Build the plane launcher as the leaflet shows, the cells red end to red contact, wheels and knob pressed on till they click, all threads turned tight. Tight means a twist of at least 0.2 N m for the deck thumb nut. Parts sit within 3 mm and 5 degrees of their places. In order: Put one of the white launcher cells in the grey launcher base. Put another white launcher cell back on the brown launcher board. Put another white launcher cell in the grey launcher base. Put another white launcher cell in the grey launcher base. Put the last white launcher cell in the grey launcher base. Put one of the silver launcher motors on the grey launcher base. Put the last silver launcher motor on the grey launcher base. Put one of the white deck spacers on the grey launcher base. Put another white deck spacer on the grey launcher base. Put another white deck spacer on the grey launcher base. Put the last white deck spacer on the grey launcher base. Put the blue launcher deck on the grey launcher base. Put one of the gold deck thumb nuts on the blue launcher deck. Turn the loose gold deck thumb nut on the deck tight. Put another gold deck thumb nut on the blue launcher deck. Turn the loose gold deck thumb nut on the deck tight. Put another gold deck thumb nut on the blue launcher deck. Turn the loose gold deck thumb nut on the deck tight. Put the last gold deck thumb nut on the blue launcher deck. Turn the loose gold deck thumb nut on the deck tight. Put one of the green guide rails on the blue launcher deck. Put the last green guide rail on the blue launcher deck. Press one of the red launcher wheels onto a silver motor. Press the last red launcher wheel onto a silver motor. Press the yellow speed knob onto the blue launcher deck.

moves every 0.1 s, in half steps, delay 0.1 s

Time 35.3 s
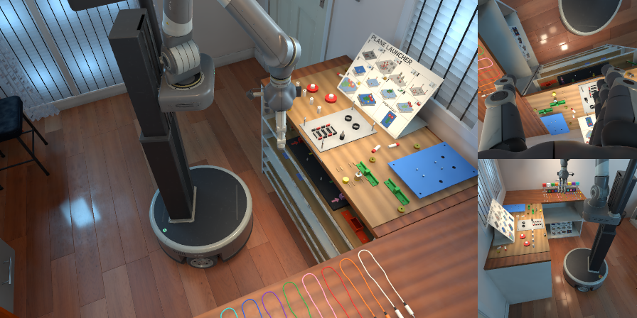C549 R519706463500600500500500600152t500408676i530590678m500590678r470590678e452586515

hold
Ri500503499r500503499
Ri500513494r500513494
Ri500521490r500521490
Ri500528482r500528482
Ri500521485r500521485
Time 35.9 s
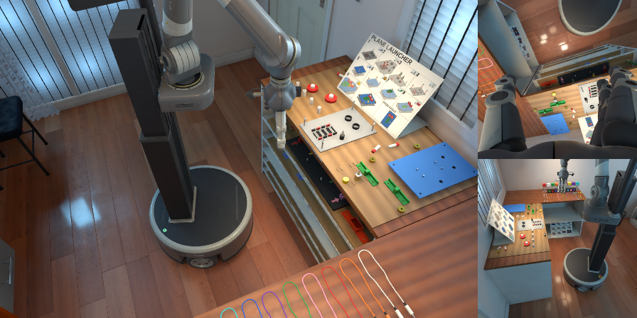C549 R519706463500600500500500600152t500408676i530606671m500590678r470606671e452586515

Ri500512490r500512490
hold
Ri500508494r500508494
Ri500507494r500507494
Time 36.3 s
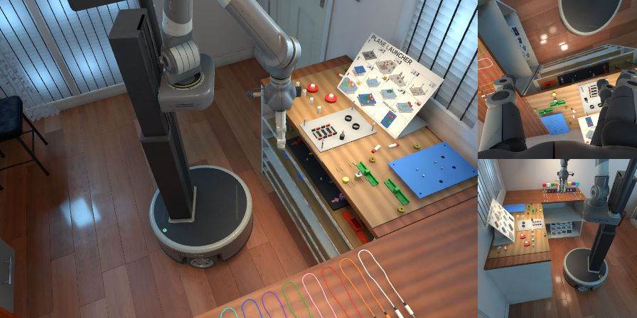C549 R519706463500600500500500600152t500407676i530618663m500590678r470618663e452586515

R500504500i500505496r500505496
R500516500i500503497r500503497e500516500
R500532500e500534500
R500546500e502542499
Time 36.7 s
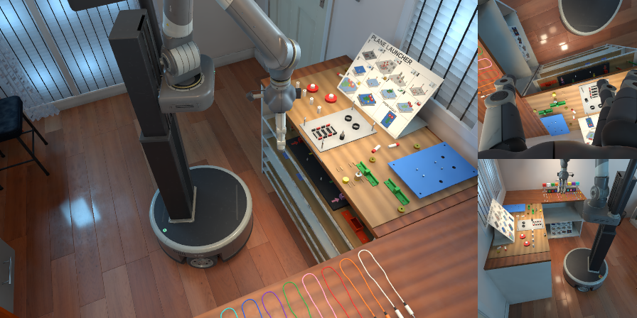C549 R519709463500600500500500600152t500407676i530623659m500590678r470623659e452587515

R500550500i500504497r500504497e503542497
R500546500e502542499
R500540500i500503497r500503497e500542500
R500538500i500501499r500501499e498540501
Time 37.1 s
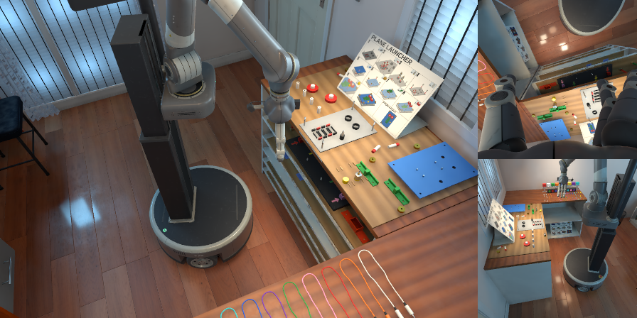C549 R519720463500600500500500600152t500407676i530624657m500590678r470624657e453597514

R500538500e498540501
R500540500e498540501
R500532500e497540503
R500518500e495530507
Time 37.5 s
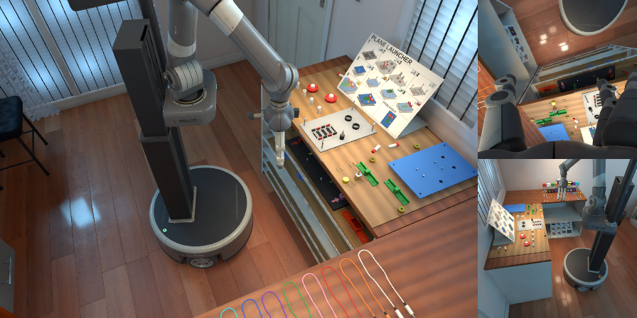C549 R519729463500600500500500600152t500407676i530625657m500590678r470625657e453606515

hold
hold
hold
hold
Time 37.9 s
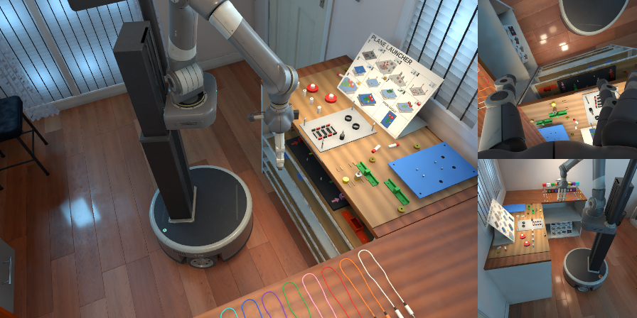C549 R519730463500600500500500600152t500407676i530625657m500590678r470625657e452610516

hold
B504500504
B514500514
B529501529
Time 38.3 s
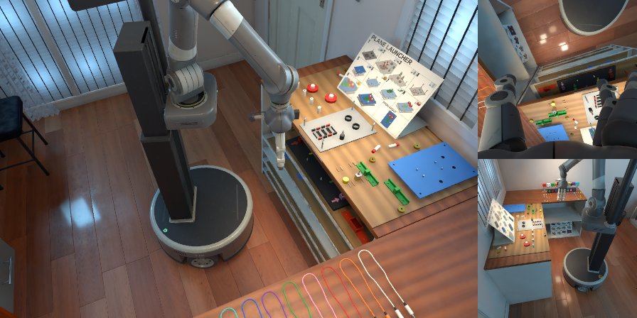C549 R521730464500600500499500600152t500407676i530625657m500590678r470625657e453610516

R507502505 B542502543
R507502505 B551502551
B555503553
B555503554
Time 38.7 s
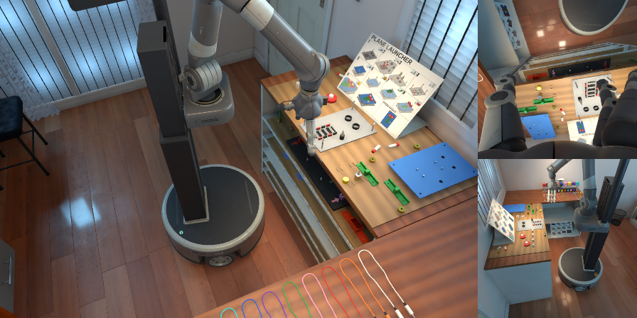C549 R549730480500600500485500599152t500407676i530625657m500590678r470625657e472610521

B550502548
B540501538
B526501527
R495498497 B511500513
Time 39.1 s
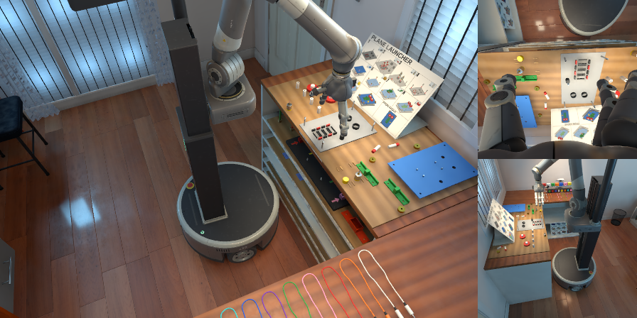C549 R576730500500600500472500596152t500407676i530625657m500590678r470625657e496610530

R495498497
hold
hold
hold
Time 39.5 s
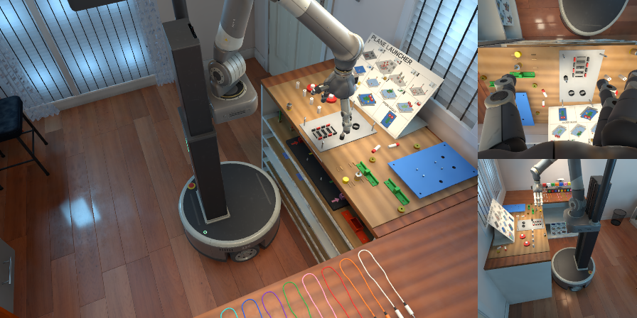C549 R577730501500600500471500596152t500407676i530625657m500590678r470625657e498610532

hold
hold
R500498521500506500500t500507500m500493500
R502498548500512500500t500512500m500488500
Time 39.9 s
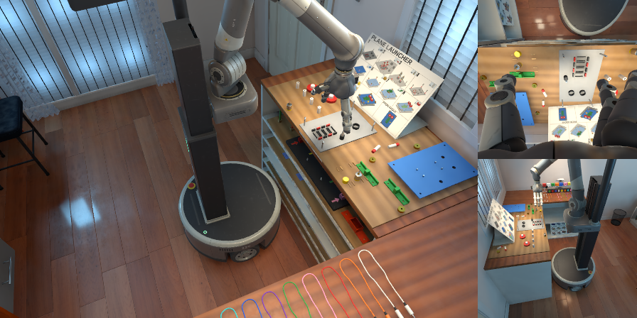C549 R577730502500600500471500596152t500407676i530625657m500590678r470625657e498610532

R503508577500520500500t500511500m500489500
R504522597500526500500t500510499m500490499
R504532610503528500500t500508499m500490499
R505536614503530500500t500507500m500489500
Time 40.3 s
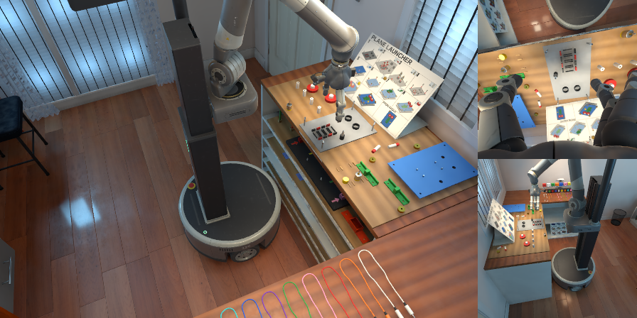C549 R578733521500600500488500599131t500421676i530625657m500575678r470625657e497609536

R504538612503530500500t500506500m500488500
R502538614503530500500t500507500m500488500
R504538615502530499500t500507500m500488500
R504538615502530499500t500508500m500488500
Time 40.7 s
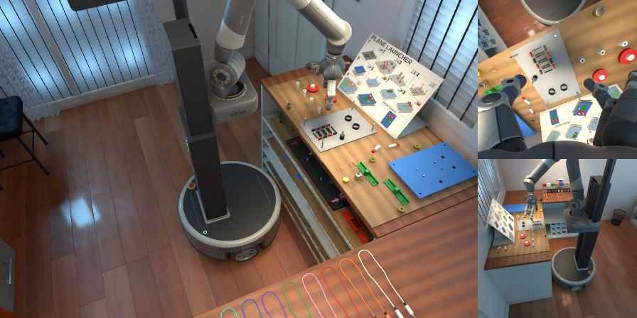C549 R579741546500600501512499599109t500428676i530625657m500561678r470625657e502610539

R507538613502530499500t500508499m500488500
R511540612503530497500t500509500m500488497
R514540612504530499500t500509499m500488491
R517538612504530499500t500510500m500488486
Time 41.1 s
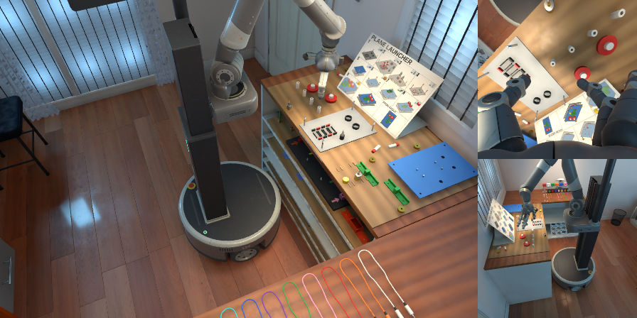C549 R581750572501600501535498594086t500437676i530625657m500547677r470625657e511613544

R524538611503532497500t500510500m500488485
R530540612502532499500t500510500m500489490
R539540607502530499500t500511496m500489495
R547540602503530497500t500512490m500491499
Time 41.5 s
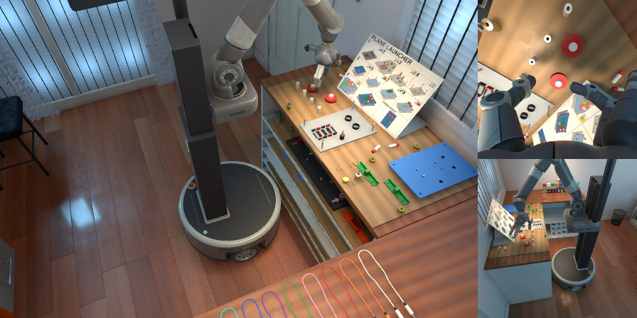C549 R586759597501600502556498583061t500448676i530625657m500532661r470625657e525620555

R559538597503530497500t500512486m500494500
R571538589503530497500t500512485m500497500
R582536580502528496500t500511490
R588536572502528496500t500508495
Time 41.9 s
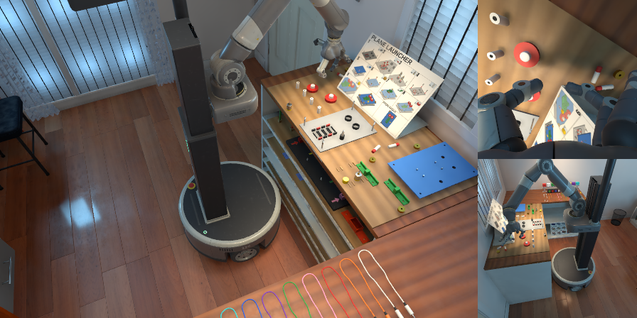C549 R600768618502600502574497567038t500464661i530625657m500525660r470625657e538632569

R586536563503524497500t500506499
R577536553503520497500t500505500
R554532533500514497500t500499500m500499499
R533526517500508497500t500504500m500499500
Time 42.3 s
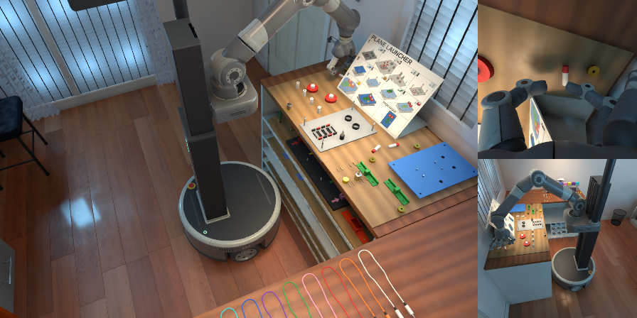C549 R617776632503600502585496553030t500471658i530625657m500525660r470625657e549649581

R518518503t500503500
R509510495
R505504496
hold
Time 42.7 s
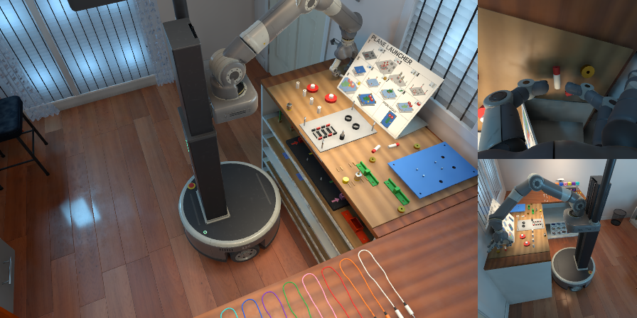C549 R620780633504600502586496551027t500473658i530625657m500524660r470625657e551655583

hold
hold
hold
R502498499
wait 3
R502510499500494500500
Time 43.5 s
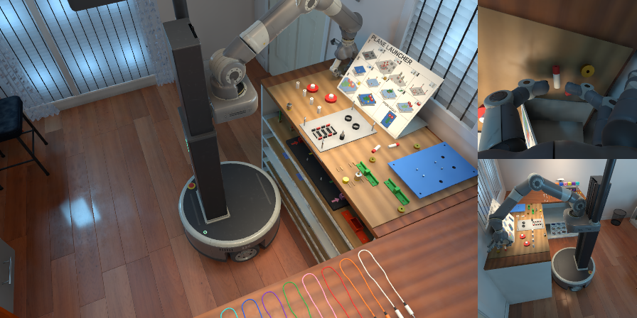C549 R620780632504600502586495551027t500474658i530625657m500524660r470625657e551655583

R504520499502488499500
R504526499502490499500
R502524499
R500518500
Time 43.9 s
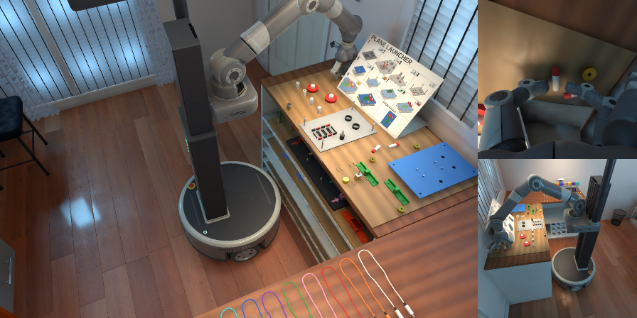C549 R621784632504600503582495557027t500474658i530625657m500524660r470625657e553657583

R500512500
hold
hold
hold
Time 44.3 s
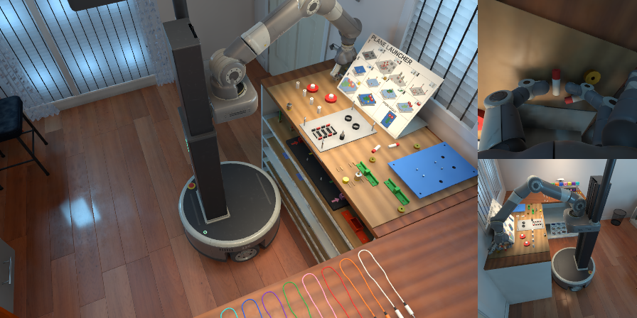C549 R621786632504600503582495557026t500474657i530625657m500524660r470625657e554659583

hold
Rt500504501m500495500
hold
Rm500495500
Rt500504500m500495500
Rm500495500
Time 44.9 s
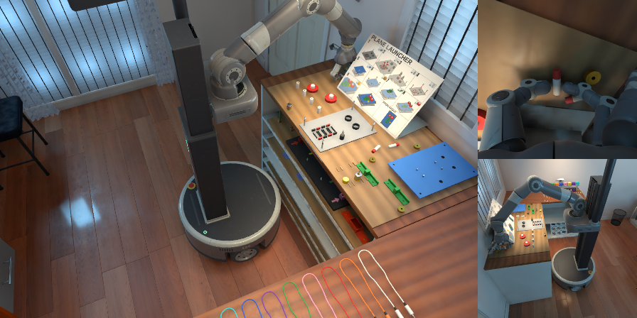C549 R621786632504600503582495557019t500477658i530625657m500519660r470625657e554659583

Rt500504500m500495500
Rt500504500m500495500
Rt500504500m500495500
Rt500504500m500498500
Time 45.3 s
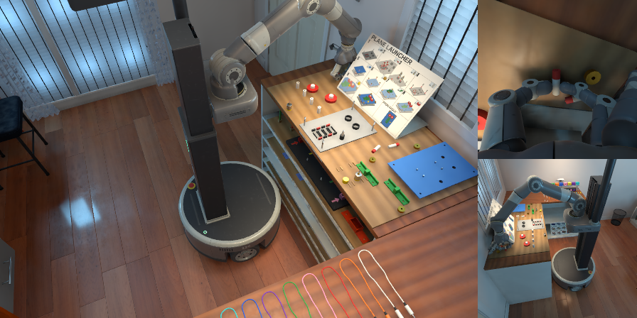C549 R621786632504600503582495557010t500480658i530625657m500514660r470625657e554659583

Rt500500499m500498499
Rt500502498i500495504m500496497r500495504
Ri500493506m500495497r500493506
Rt500503498i500493506m500494497r500493506
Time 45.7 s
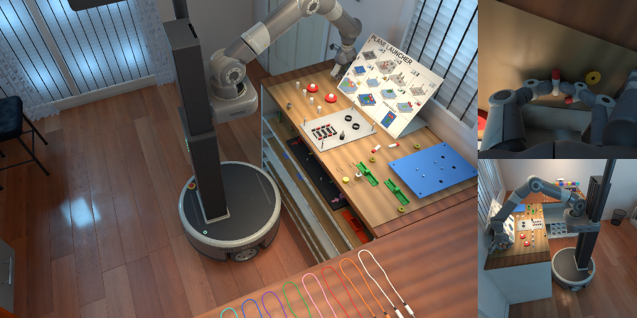C549 R621786632504600503582495557009t500480658i530623658m500513660r470623658e554659583

Rt500503499i500492506r500492506
Ri500492506r500492506
Ri500492506r500492506
R500496500i500492505r500492505
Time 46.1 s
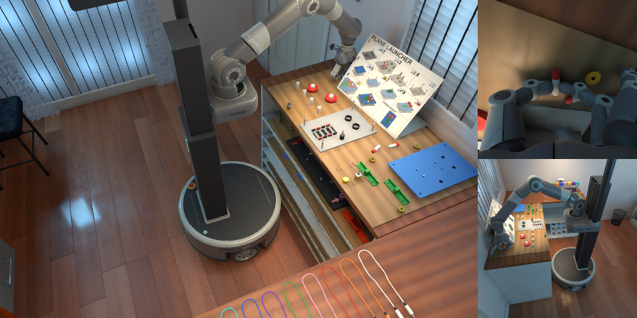C549 R621786632504600503582495557008t500481658i530614666m500512660r470614666e554659583

R500488500i500492505r500492505
R499478498
R497468500i500493504r500493504
R480458496500502500500
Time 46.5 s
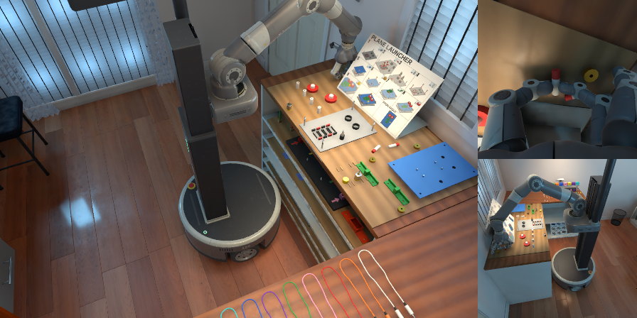C549 R621783632505600503582494557008t500481658i530605671m500512660r470605671e553657583

R453450488e470442481
R425452480500502500500
R404464474500504500500
R390478473500504500500
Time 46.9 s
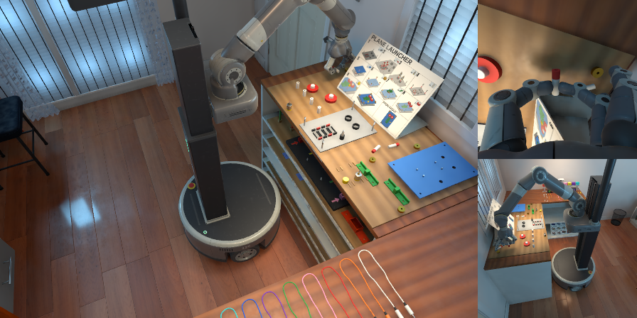C549 R608773629505600504583494555008t500481658i530601673m500512660r470601673e546645579

R386486468498504501500
R393492455498506501500
R404494437500506500500
R420494419501506502500
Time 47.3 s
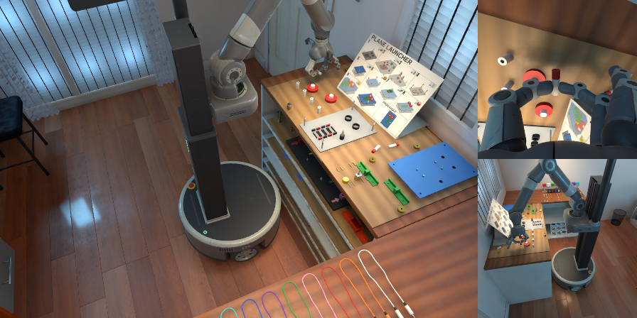C549 R584770620506600503585493552008t500481658i530601673m500512660r470601673e532629575

R438492403500506503500
R459492393498506501500
R476492386500506500500
R488492384500508500500
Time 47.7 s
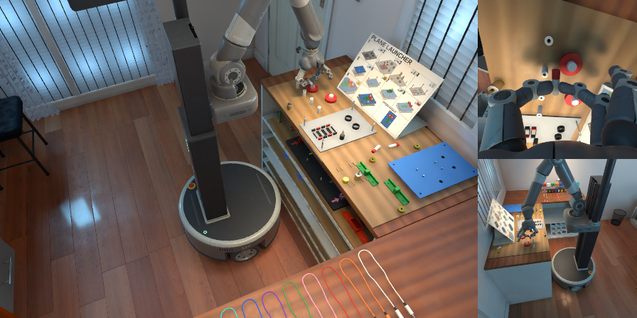C549 R572769598507600504587492548008t500481658i530601673m500512660r470601673e521619564

R498492381498508501500
R505492383498506501500
R511494383500506500500
R513494383500506500500
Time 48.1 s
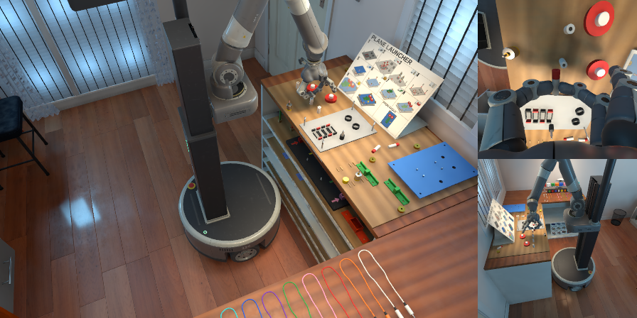C549 R571767572508600504590491543008t500481658i530601673m500512660r470601673e516615552

R513494383499506498500
R513498383499506498500
R515506385499508498500
R516520392
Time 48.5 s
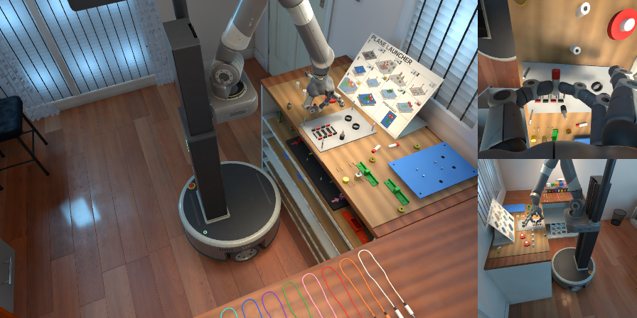C549 R575766545509600504592490539008t500481658i530601673m500512660r470601673e515614540

R511534409500504500500
R508540435499504498500
R504540468
R502530490
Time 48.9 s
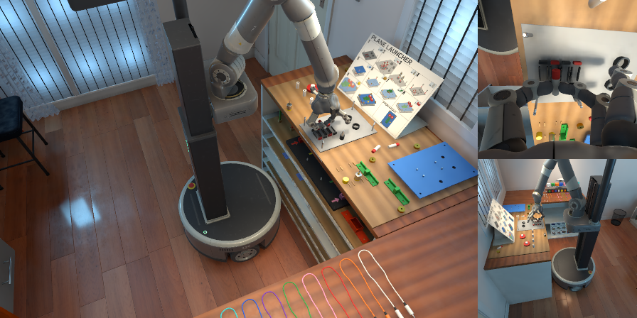C549 R577774528509599504593490536008t500481658i530601673m500512660r470601673e521619530

R502518496
R503508495
R503506497
R502504499
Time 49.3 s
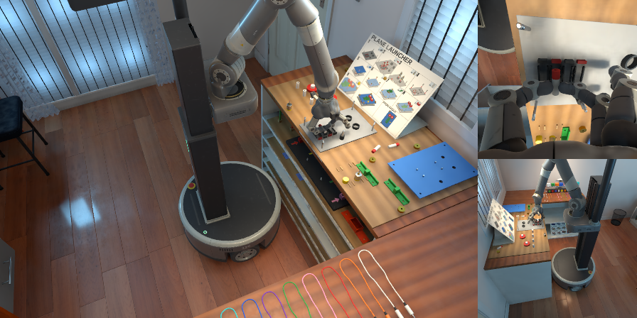C549 R577778526510599503593490536008t500481658i530601673m500512660r470601673e525621528

R500502500
R500502500
hold
hold
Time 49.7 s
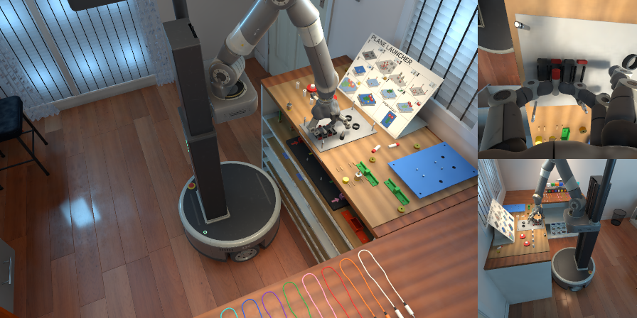C549 R578778526510599503593490536008t500481658i530601673m500512660r470601673e526622528

hold
R500508503501504502500
R500518506503506503500
R498518504
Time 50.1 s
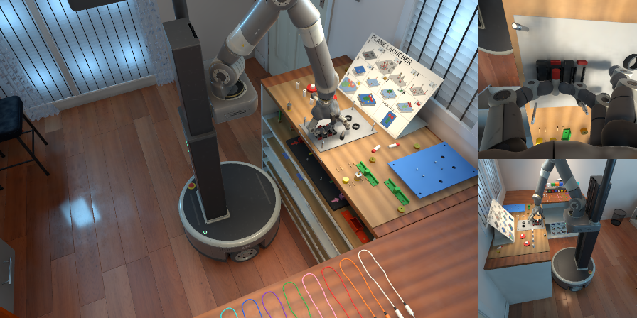C549 R578780527509600504594490534008t500481658i530601673m500512660r470601673e527622528

R498512501
R500504500502500499500
hold
hold
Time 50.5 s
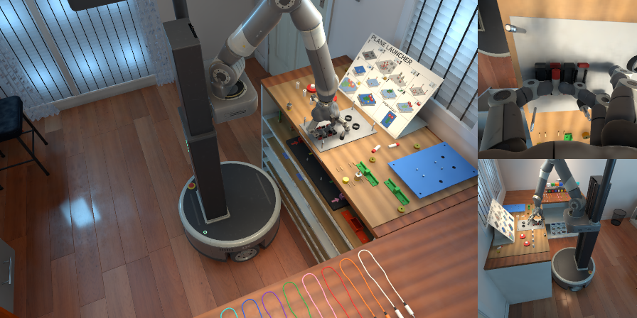C549 R578782527509599505594490533008t500481658i530601673m500512660r470601673e529624527

R498500501
hold
hold
Rt500502499m500498499
R500502500t500500501m500499500
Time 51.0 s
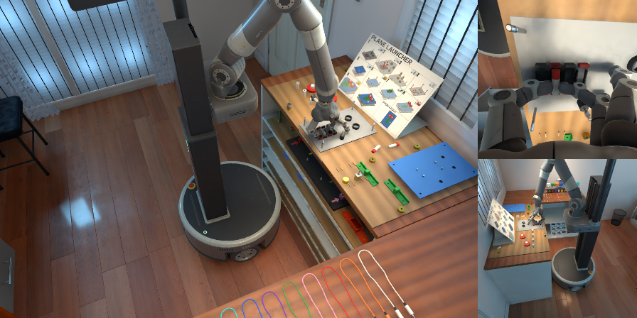C549 R578782527509599505594490533008t500481658i530601673m500512660r470601673e529624527

Rt500498500m500502500
R498498501t500497500m500503500
R495488504t500495500m500504500
R492480509497500500500m500504500
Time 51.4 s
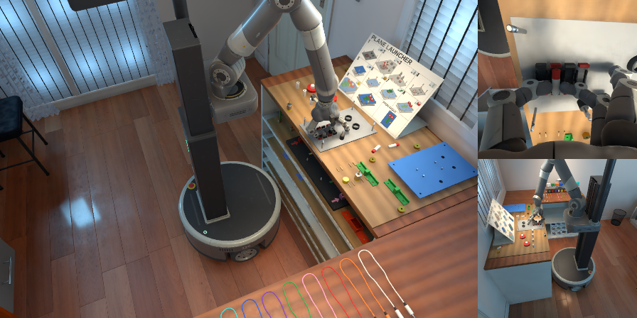C549 R577782527509599505594490533012t500479658i530601673m500514660r470601673e529624527

R494482508t500499500i500510494m500505500r500510494
R497490505i500516490m500504500r500516490
Ri500516489r500516489
Rt500501500i500514489r500514489
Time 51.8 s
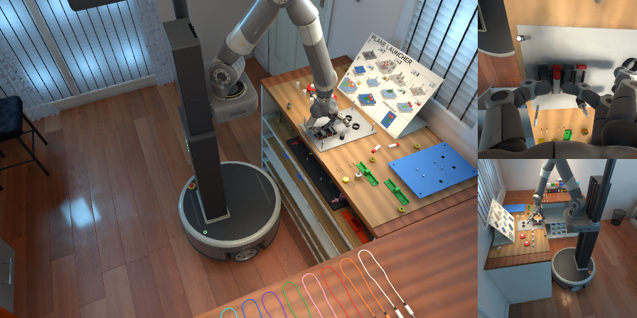C549 R576778529509600504594490533019t500477658i530612667m500519660r470612667e526621530

Ri500510492m500501500r500510492
hold
Rt500505500i500504497m500496500r500504497
Rm500495500
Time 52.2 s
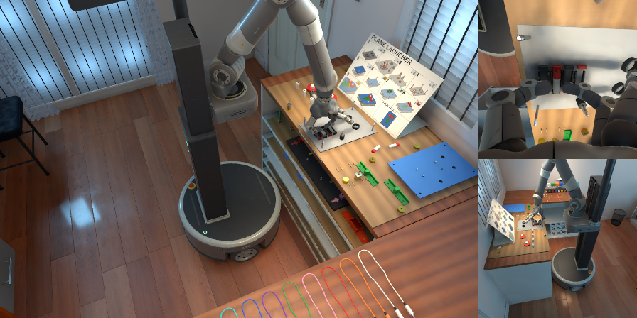C549 R576778529509600504594490533019t500477658i530624658m500520660r470624658e526621530

Rt500505500m500495500
R500502500t500504500m500495500
R500504500t500503500m500495500
Rt500503500m500495500
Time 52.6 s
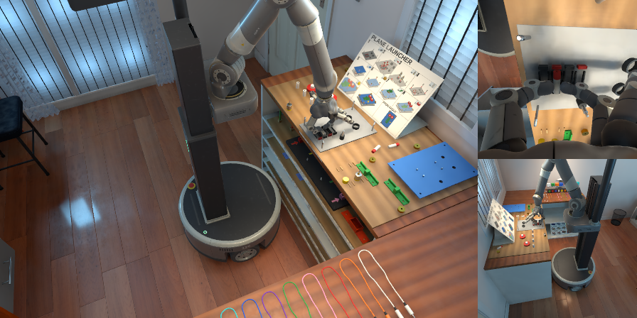C549 R576779529509600504594490533008t500483658i530625657m500514660r470625657e526621529

R500504500t500504500m500495500
R500510500t500504500m500495500
R500516500t500504500
R499520498t500502498i500499501m500495497r500499501
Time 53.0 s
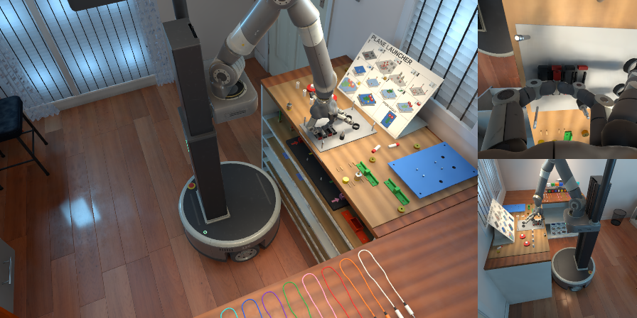C549 R576780529509600504594490533001t500485658i530625657m500510660r470625657e527622529

R500522500i500497503r500497503
R498520501i500495504r500495504
R501516502m500499501r500496503
hold
